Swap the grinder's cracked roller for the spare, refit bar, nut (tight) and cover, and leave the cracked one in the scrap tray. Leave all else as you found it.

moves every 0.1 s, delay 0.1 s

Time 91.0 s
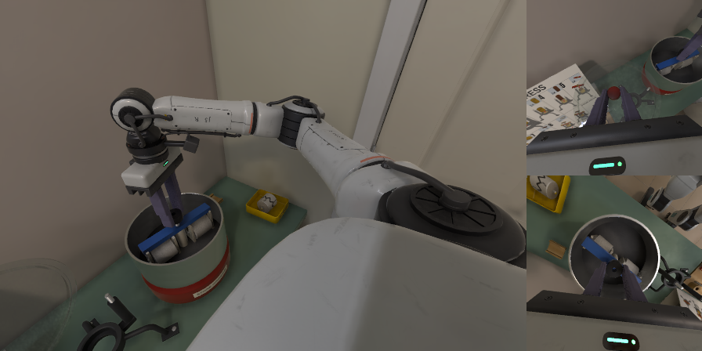C538 R446602338500600500484500401037e519546352 L409574270467580550583500556028e399555179

R500506500
R500505500
R500505500
R500506500
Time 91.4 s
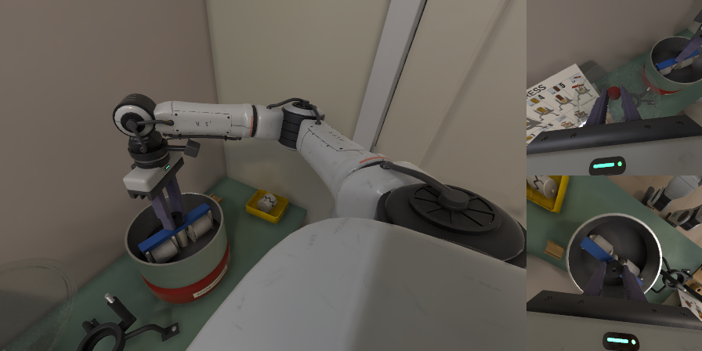C538 R446604338500600500484500401037e520547351 L409574270467580550583500556028e399555179

R500506500
hold
hold
R500502500500507500500
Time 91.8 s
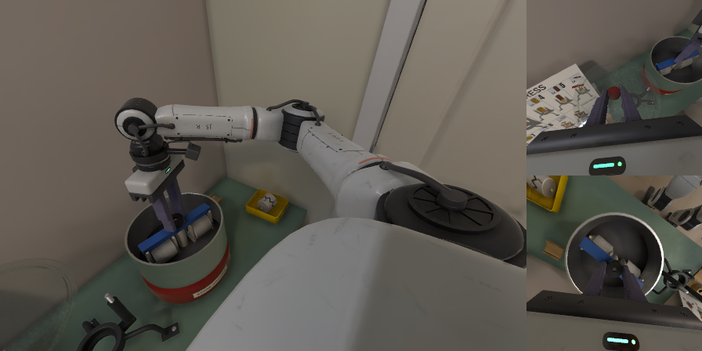C538 R446606339500600500484500401037e520548352 L409574270467580550583500556028e398555179

R500501500500517500500
R500501500500526500500
R500501500500534500500
R499501500500544500500
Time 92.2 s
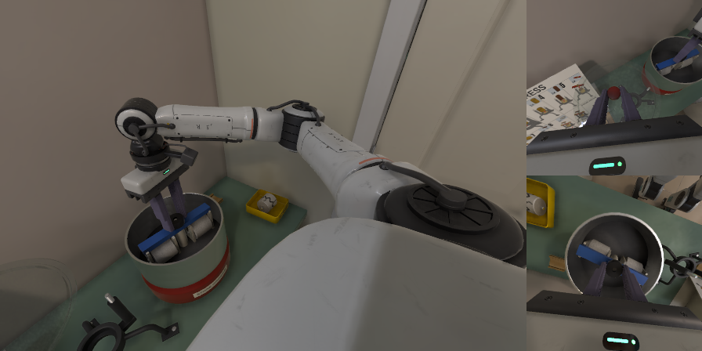C538 R446606339500600500456500410037e520548352 L409574270467580550583500556028e399555179

R499502500500550500500
R499502500500553500500
R499502500500553500500e500500500
R499502500500553500500
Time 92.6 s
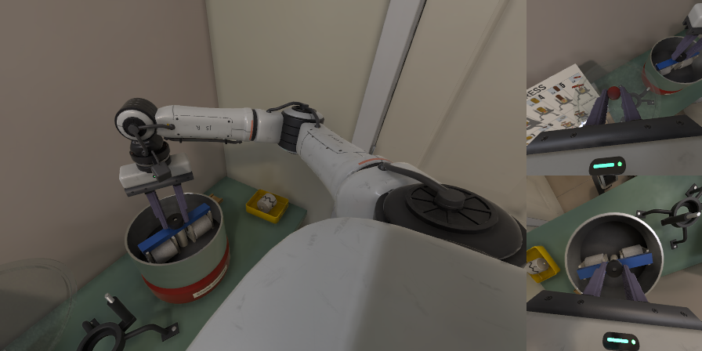C538 R446606339500600500407500464037e519549351 L409574270467580550583500556028e398555179

R499502500500554500500
R499502500500554501500
R499502500500553501500
R499502500500553500500
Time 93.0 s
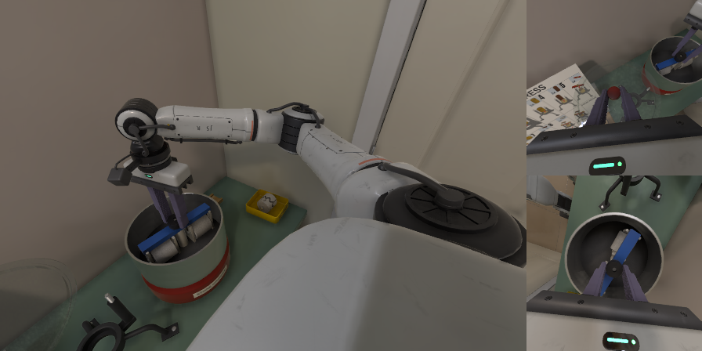C538 R446606339500600500409500542037e520549351 L409574270467580550583500556028e398555179

R499502500500554501500
R499502500500554501500
R499502500500554500500e500499500
R499502500500553501500
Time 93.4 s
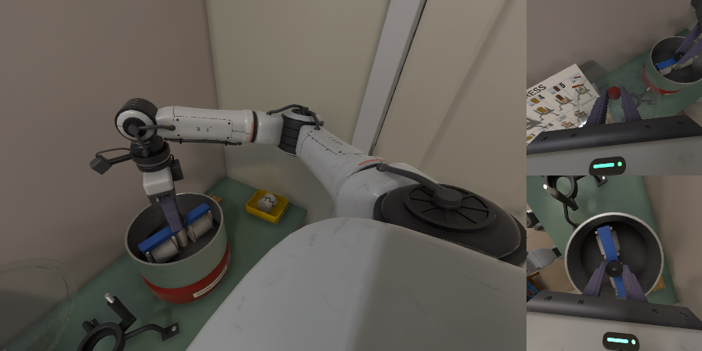C538 R447606339500600500468500595037e519550351 L409574270467580550583500556028e398555179

R499502500500553501500
R499501500500554500500
R499501500500554500500
R499501500500553500500
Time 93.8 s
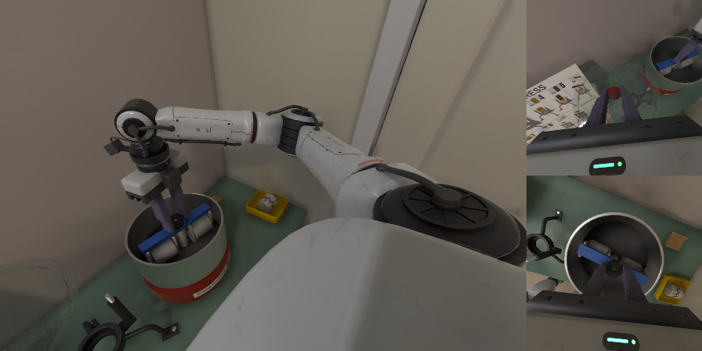C538 R447606339500600500546500589037e519550351 L409574270467580550583500556028e398555179

R499501500500553500500
R499500501500554500500
R499500501500553500500
R499500501500546500500
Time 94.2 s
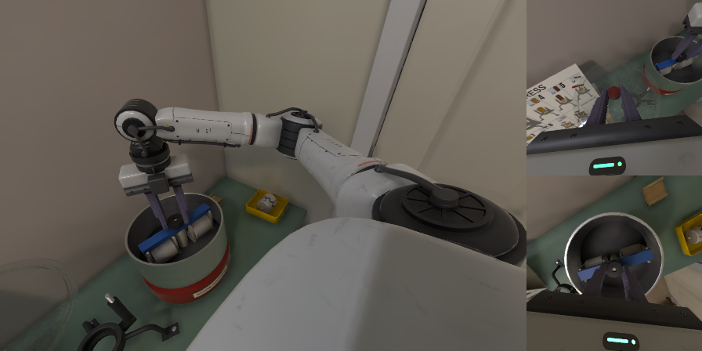C538 R446606339501600500596499529037e519552351 L409574270467580550583500556028e399555179

R499500501500537500500
R499500501500522500500
hold
hold
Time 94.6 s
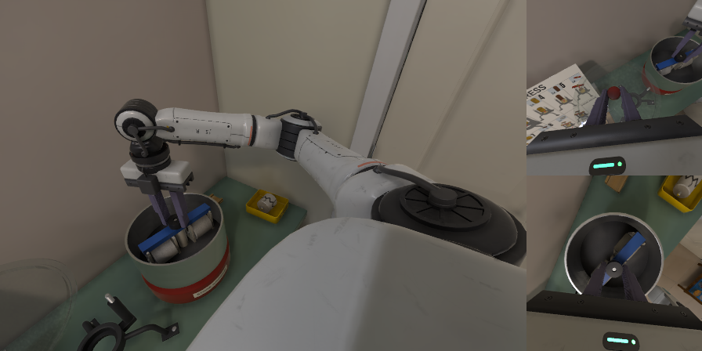C538 R446606338501600500599499484037e519553351 L409574270467580550583500556028e398555179

hold
R499500501500500500513
hold
hold
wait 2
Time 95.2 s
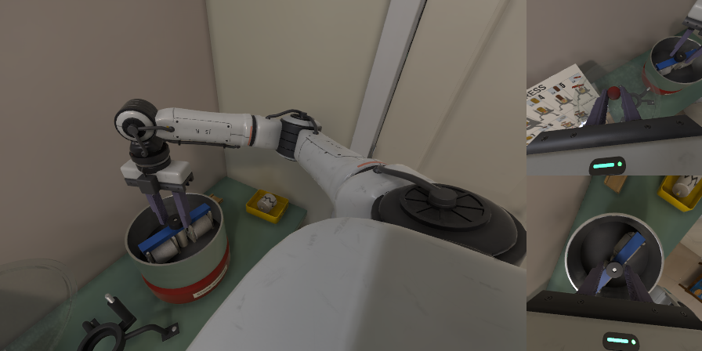C538 R446606339501600500599499484050e519553351 L409574270467580550583500556028e399555179

hold
R500499499500491500500
R500500500500477500500
R500500500500463500500
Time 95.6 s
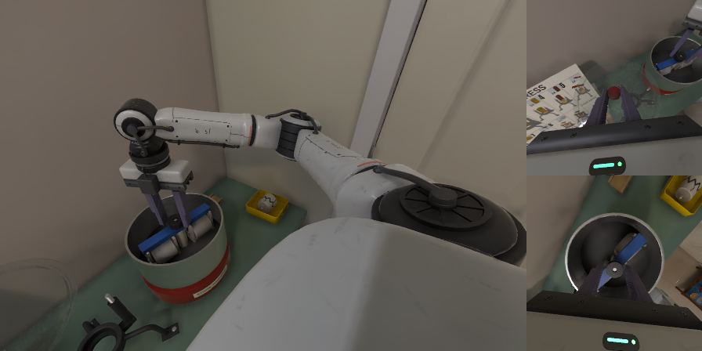C538 R446606339501600500600499494050e519553351 L409574270467580550583500556028e399555179

R501500500500453500500
R500500500500447500500
R500500500500445501500
R500499500500445501500
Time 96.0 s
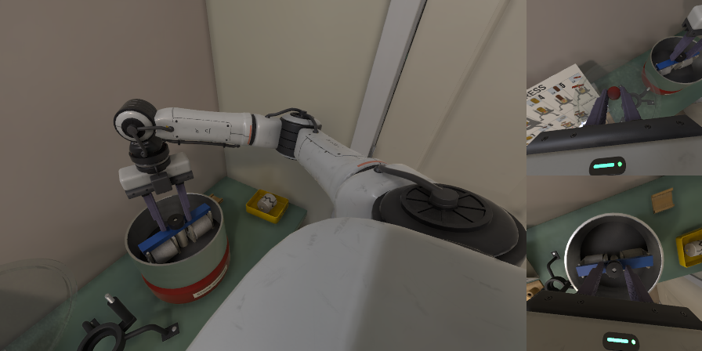C538 R446606339501600500579499561050e519552351 L409574270467580550583500556028e399555179

R500499500500445500500e501494501
R500500500500444500500
R500501500500444500500
R500500500500445500500
